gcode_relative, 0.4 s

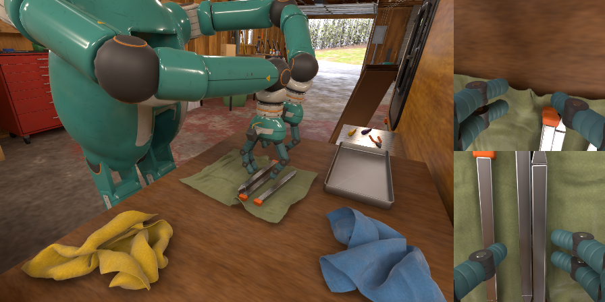R 450 8 840, -1 0 -100, -100 4 1, 41, tips 0 -30 145, 12 28 147, -12 28 147. L 427 148 853, -21 0 -98, 98 -3 -21, 40, tips 0 29 145, 12 -28 147, -12 -28 147. Base. Camera 655 -511 1138, -47 78 -41, 85 53 3

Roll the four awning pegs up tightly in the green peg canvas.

T1 G91 G1 X21.4 Y1.4 Z-3.5 A0.0 B0.0 C0.0 S11.3
T1 M100 (thumb) 0.0 12.1 -3.9
T1 M100 (index) 0.0 -9.2 -2.9
T1 M100 (middle) 0.0 -9.3 -2.9
T2 G91 G1 X1.6 Y2.0 Z1.5 A0.0 B0.0 C0.0 S39.3
